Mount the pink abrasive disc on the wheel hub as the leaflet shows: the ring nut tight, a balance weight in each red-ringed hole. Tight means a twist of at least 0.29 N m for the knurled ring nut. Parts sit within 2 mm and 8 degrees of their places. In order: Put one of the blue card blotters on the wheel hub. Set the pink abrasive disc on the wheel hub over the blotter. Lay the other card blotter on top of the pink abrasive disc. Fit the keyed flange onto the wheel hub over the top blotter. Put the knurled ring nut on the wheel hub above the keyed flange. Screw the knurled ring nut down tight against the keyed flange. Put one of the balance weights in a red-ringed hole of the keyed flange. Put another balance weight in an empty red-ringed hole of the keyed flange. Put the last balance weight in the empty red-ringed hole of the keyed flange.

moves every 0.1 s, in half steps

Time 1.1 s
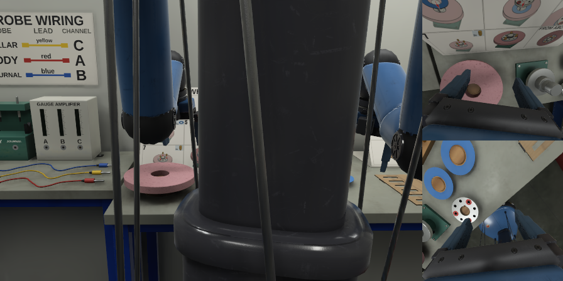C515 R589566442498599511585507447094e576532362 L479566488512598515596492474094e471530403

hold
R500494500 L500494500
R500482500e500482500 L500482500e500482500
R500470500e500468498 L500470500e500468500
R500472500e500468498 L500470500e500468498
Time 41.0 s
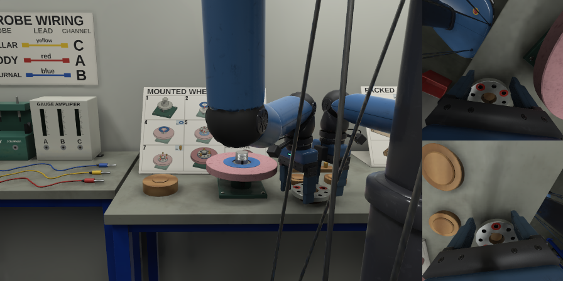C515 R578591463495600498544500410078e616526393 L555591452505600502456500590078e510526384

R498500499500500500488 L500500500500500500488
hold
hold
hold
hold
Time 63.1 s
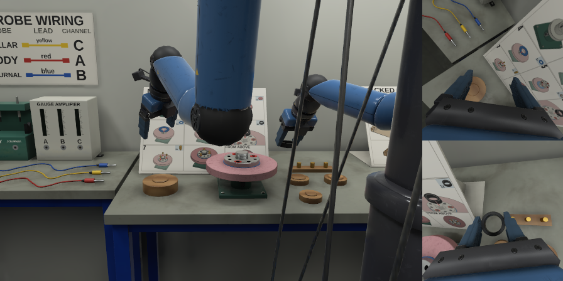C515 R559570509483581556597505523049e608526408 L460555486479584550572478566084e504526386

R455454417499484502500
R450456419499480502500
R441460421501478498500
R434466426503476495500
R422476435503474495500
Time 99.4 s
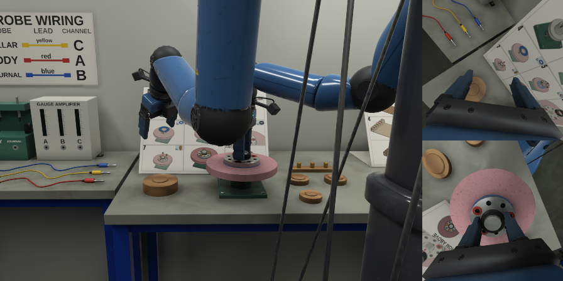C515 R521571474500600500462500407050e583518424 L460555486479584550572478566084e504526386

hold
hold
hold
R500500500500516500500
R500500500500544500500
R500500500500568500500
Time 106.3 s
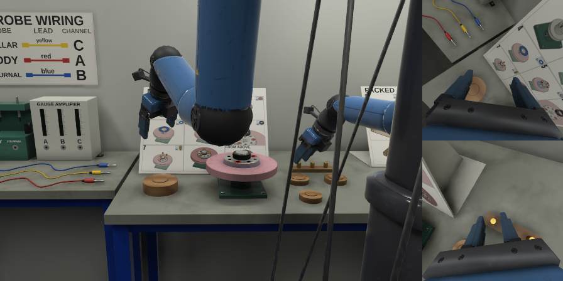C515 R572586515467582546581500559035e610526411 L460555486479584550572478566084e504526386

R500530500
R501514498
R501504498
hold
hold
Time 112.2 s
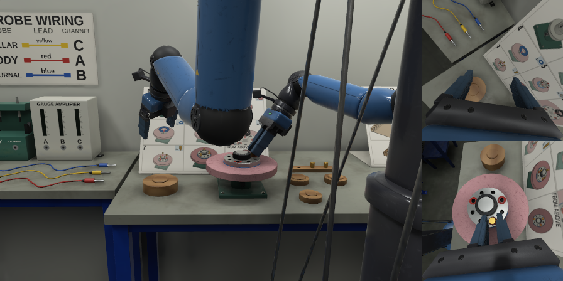C515 R529570478444582489480500598021e603525416 L460555486479584550572478566084e504526386

hold
R500490500
R502474501
R519474511500506500500
R546492528501514498500
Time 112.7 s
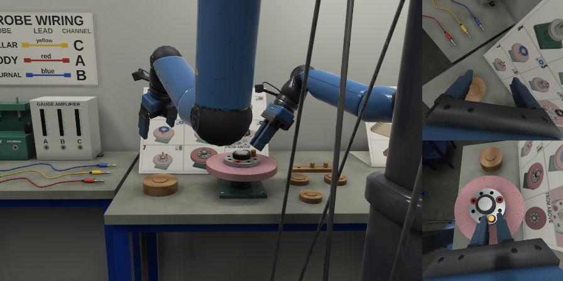C515 R532566480444582491484500599021e603525416 L460555486479584550572478566084e504526386

R567508545499520497504
R579516552499524497500
R584518555499526497508
R583518556501528498500
R580516557501532498503
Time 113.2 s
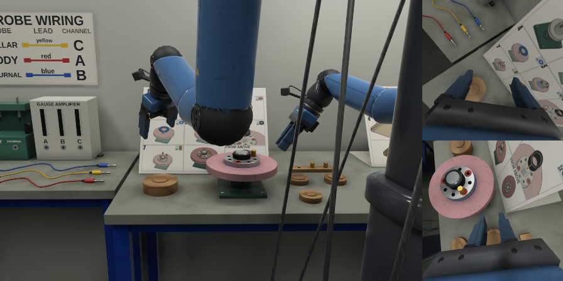C515 R554570495445583504508501600031e608525416 L460555486479584550572478566084e504526386

R581516555501534498500
R579518552501534498503
R572518548502534501500
R569520548502528501500
R574524549502516501500
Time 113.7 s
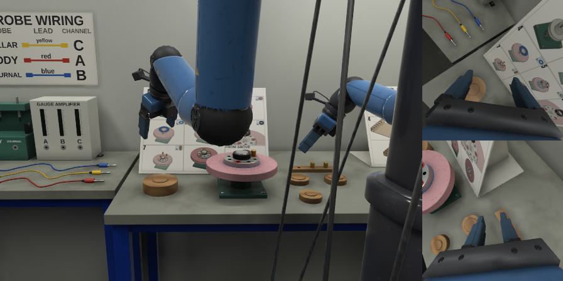C515 R572575507447583519534501594034e611525417 L460555486479584550572478566084e504526386

R568528543502508501500
R548532532500508500500
R527526518
R510512506501504498500
hold
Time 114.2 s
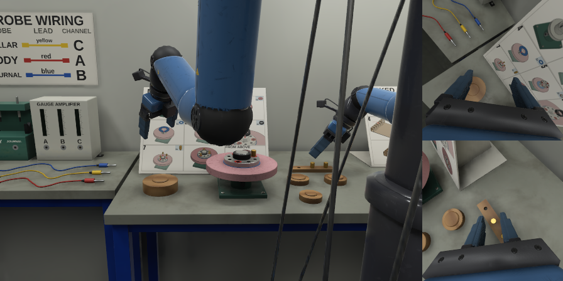C515 R584581515448583522540500592034e613524422 L460555486479584550572478566084e504526386

hold
hold
hold
R491512504500500500497
R482526508500500500496
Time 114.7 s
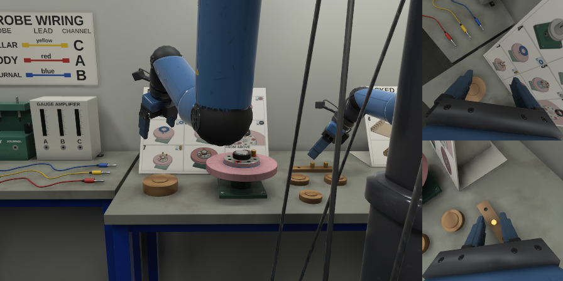C515 R582583515448583522540500592034e613524422 L460555486479584550572478566084e504526386

R485536506
R495538502
R501528498
R503516499
hold
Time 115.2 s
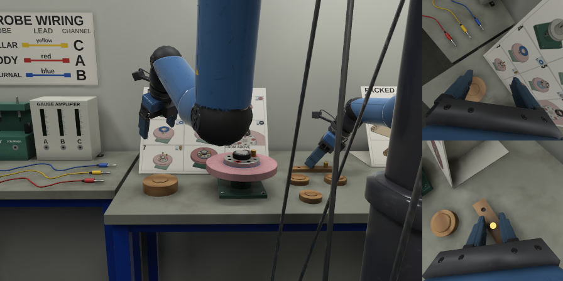C515 R581591515448583522540500592030e612523425 L460555486479584550572478566084e504526386

hold
R500498500500500500477
R498500499
hold
hold
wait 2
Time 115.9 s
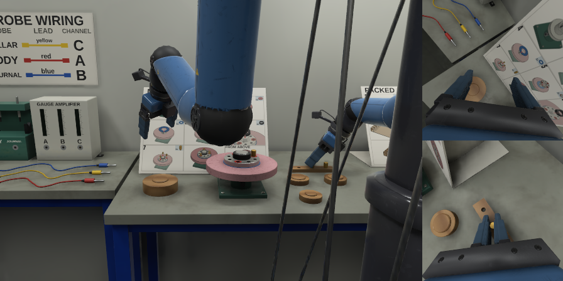C515 R581591515448583523540500591013e612523425 L460555486479584550572478566084e504526386

R500484500
R500466500
R500442500
R501422498
R500406500
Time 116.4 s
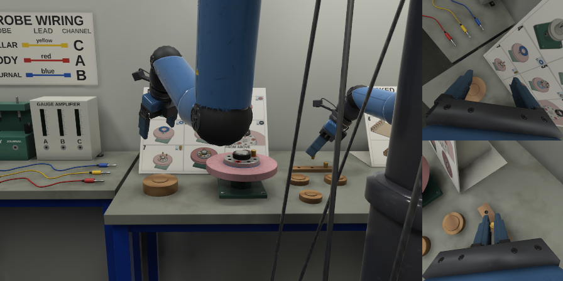C515 R581579515449583523541500591013e612524422 L460555486479584550572478566084e504526386

R498402499500498500500
R489408491500494500500
R477420484499490497500
R459452470498480495500
R444482457498470495500
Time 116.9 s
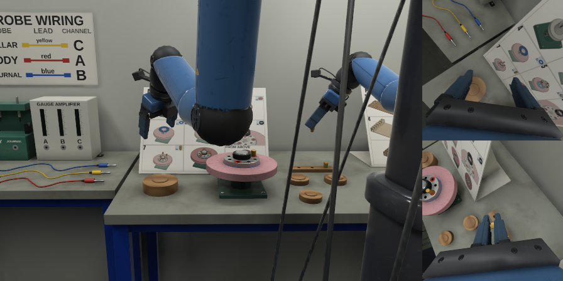C515 R576557512449584519533499594013e611524423 L460555486479584550572478566084e504526386

R436496450498464495500
R435498449498464495500
R434500446498464495500
R434500446499464497500
R434500446499464497500
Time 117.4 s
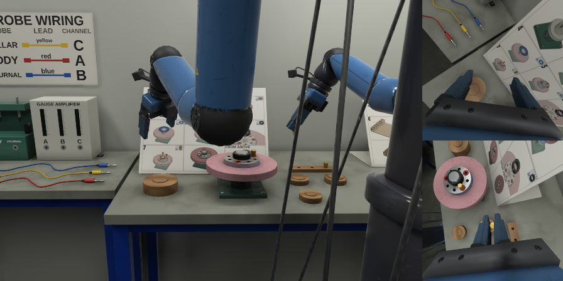C515 R558557497450587501500499600013e607524422 L460555486479584550572478566084e504526386

R436500447498464499500
R435498449497464501500
R435498449497464501500
R436500447497466501500
R436498447498466503500
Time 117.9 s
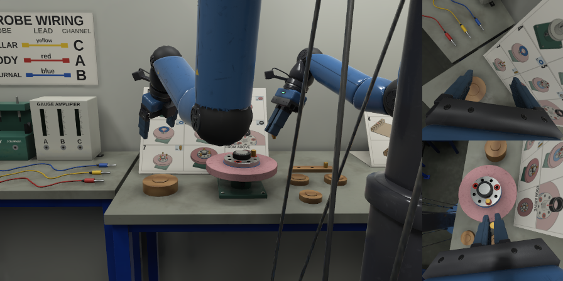C515 R540557483454587483466501594013e601523423 L460555486479584550572478566084e504526386

R436496447498464503500
R436498447497464505500
R436498447496466507500
R437500448496466507500
R443510454496468507500
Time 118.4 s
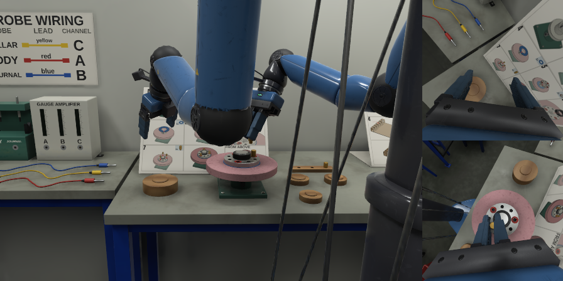C515 R524557470458585467440501580013e594521426 L460555486479584550572478566084e504526386

R451522461496474507500
R470538476498484503500
R489546491
R499530497
R503510499
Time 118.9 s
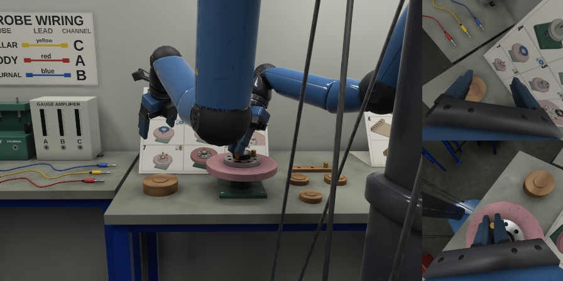C515 R515566463462583459427500569013e590520427 L460555486479584550572478566084e504526386

hold
hold
R500504500
R501510503
R501512503
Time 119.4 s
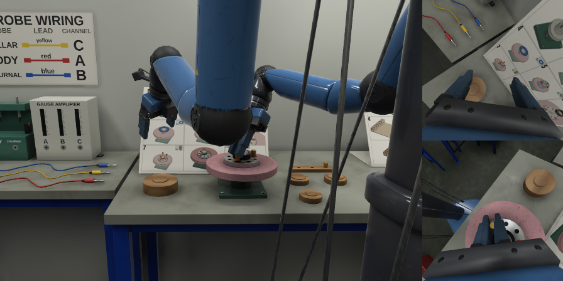C515 R515567463461583459427500569013e590520426 L460555486479584550572478566084e504526386

R500510500
R500510500
R500512500
R498508499
hold
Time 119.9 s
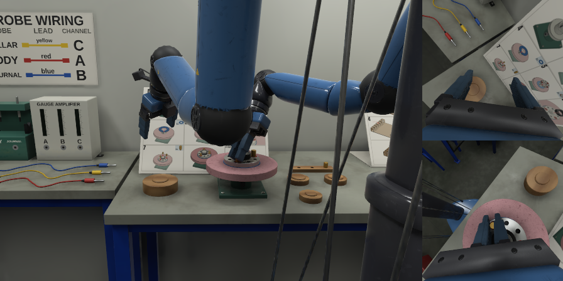C515 R516570463462583459427500569013e590520427 L460555486479584550572478566084e504526386

hold
R500500500501500503510
R500500500499500502508
R498500499500500500500
hold
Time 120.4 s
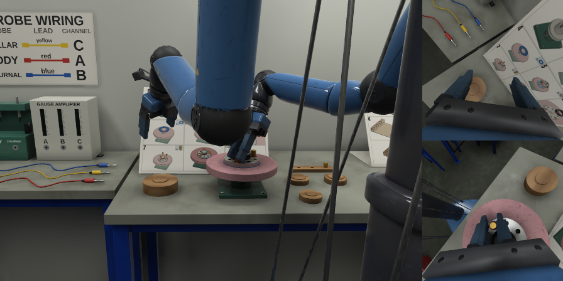C515 R515570463461582459427500569021e590520427 L460555486479584550572478566084e504526386

R500496500
R502476501
R502454501
R500450500
R500458500502496501500
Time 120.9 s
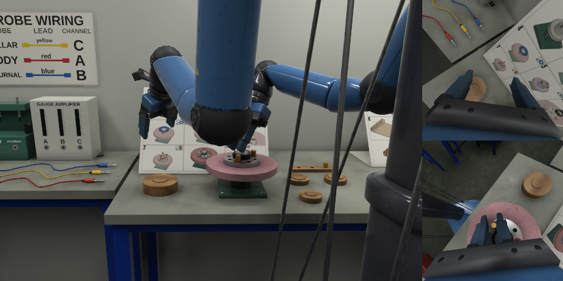C515 R515562463461583459427500569021e590520427 L460555486479584550572478566084e504526386

R498476499511474513500
R498492499525448525500
R500498500535428536500
R501500498538416542500
R501500498542412544500
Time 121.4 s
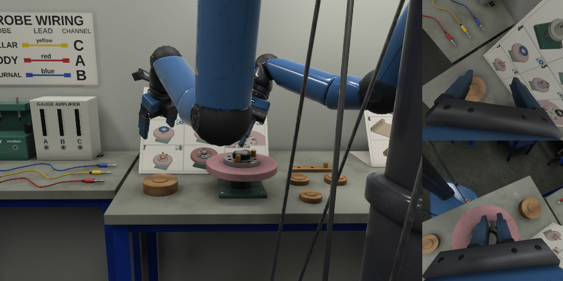C515 R515559463461582459408467521021e590520427 L460555486479584550572478566084e504526386

R500500500543412545500
R500500500542410544500
R500500500542410544500
R500498500543412545500
R500498500543412545500
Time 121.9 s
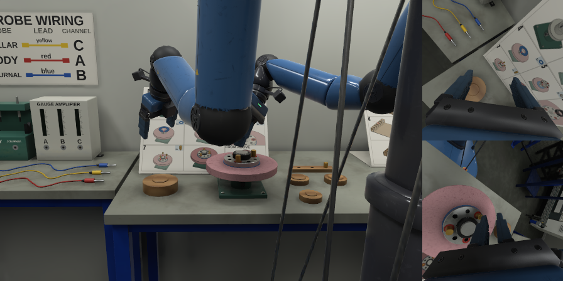C515 R515559463461582459449443435021e590520427 L460555486479584550572478566084e504526386

R500500500543410543500
R500500500541414542500
R500500500536426539500
R503500502529442530500
R521504512526462515500
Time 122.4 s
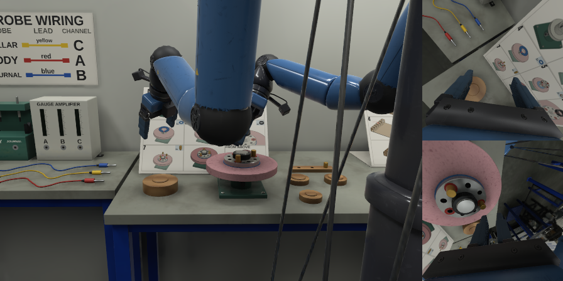C515 R516559463461582459527468409021e590520427 L460555486479584550572478566084e504526386

R539508524525478505503
R553514532526484499500
R561516539529484498500
R562516540530480496500
R562514540531480494500
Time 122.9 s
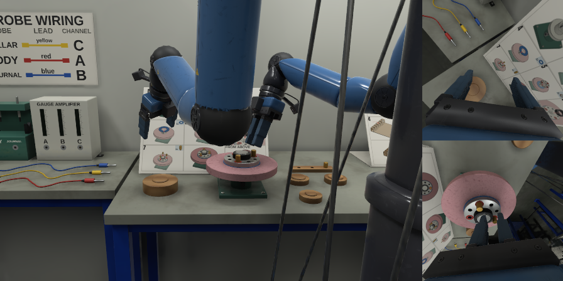C515 R528562471466590473543489411024e596522424 L460555486479584550572478566084e504526386

R562514540531480494500
R564514541531480494503
R564514541530478492500
R564514541528478491500
R564514541528478491500
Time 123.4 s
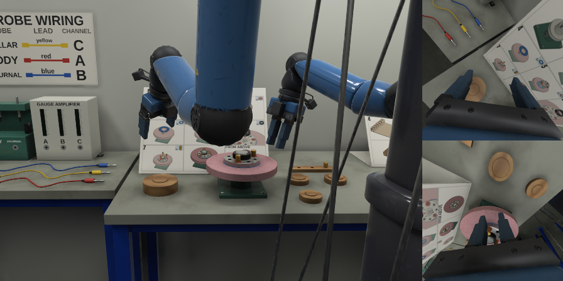C515 R547566484476597495563512423027e601524419 L460555486479584550572478566084e504526386

R561512542529478489500
R562514540527480488500
R564512541527480485504
R564512541527478485500
R564512541525478484505
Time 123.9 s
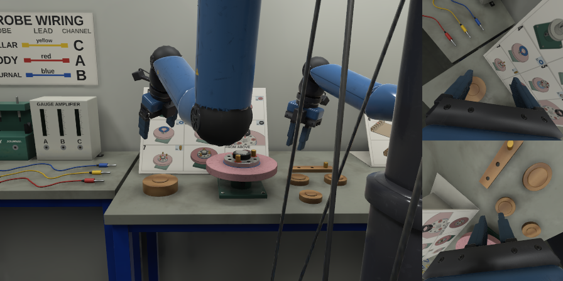C515 R565570495486598517579521442027e606525414 L460555486479584550572478566084e504526386

R562512540526478483500
R561512539526478483500
R557512537524480482500
R552512534524480479503
R547510531524480479500
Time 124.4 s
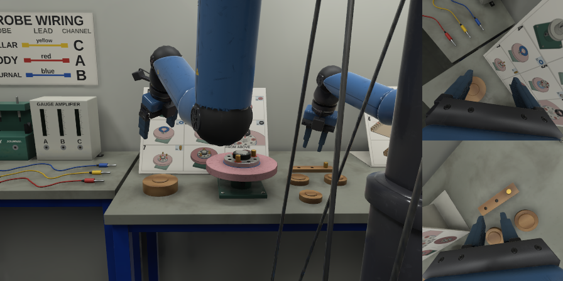C515 R581573506497593537592517465035e609526409 L460555486479584550572478566084e504526386

R546512528522480478500
R549516530519482479500
R548520532519484479500
R541528525517486482500
R528532516512490486500
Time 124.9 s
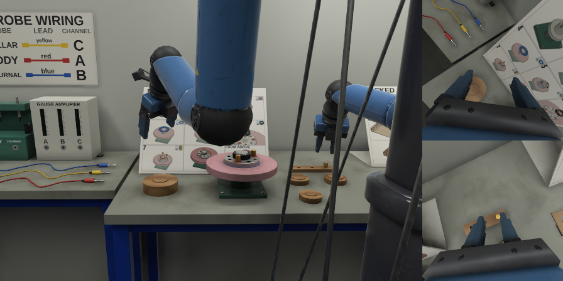C515 R593578514506585553598503483035e611526406 L460555486479584550572478566084e504526386

R514520508507496492500
R503506502
hold
hold
R501512510500500500497
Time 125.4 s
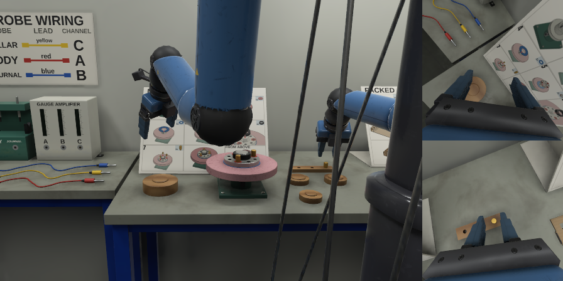C515 R595581515508583555599500485035e611526406 L460555486479584550572478566084e504526386

R503526520500500500496
R503536515
R502538505
R500528500
R499516497
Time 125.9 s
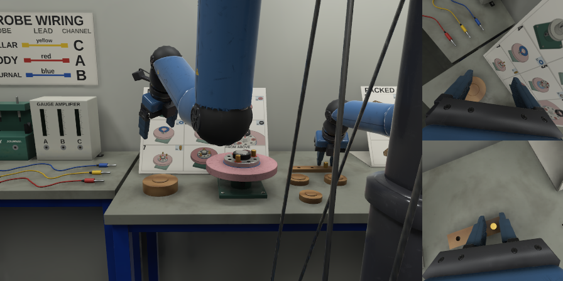C515 R595590518508583555599500485031e610526409 L460555486479584550572478566084e504526386

hold
hold
R500500500500500500477
hold
hold
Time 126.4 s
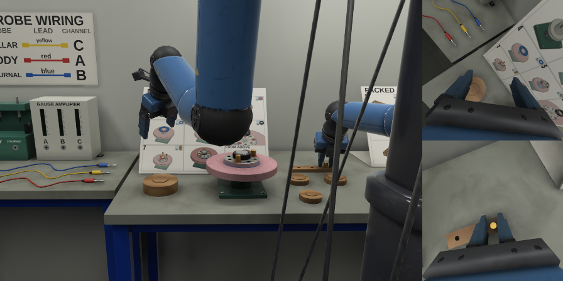C515 R595591518508583555599500485017e610526409 L460555486479584550572478566084e504526386

hold
hold
hold
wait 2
R500482500
R500462500500496500500
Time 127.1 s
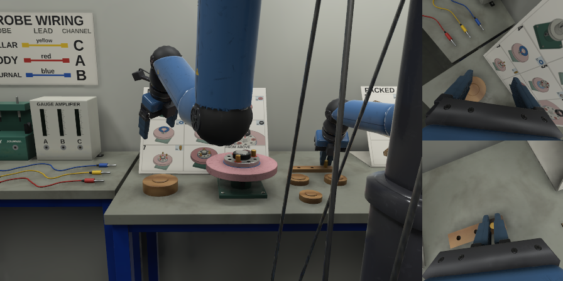C515 R595588518508583555599500485013e610526409 L460555486479584550572478566084e504526386

R493440496498490499500
R483422493497486501500
R464416486497484501500
R441422478497484501500
R421438469498482503500
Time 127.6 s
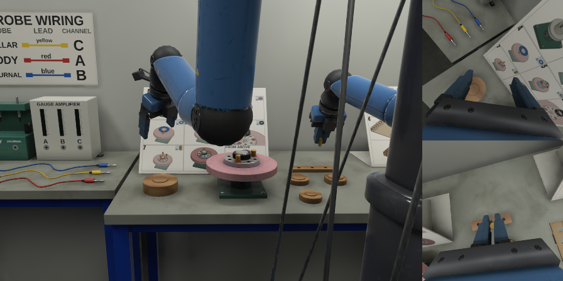C515 R586568514500584555600500499013e610526407 L460555486479584550572478566084e504526386

R408454464497478505500
R400468462498474503500
R398478461500474500500
R397488458499474497500
R396494460499472497500
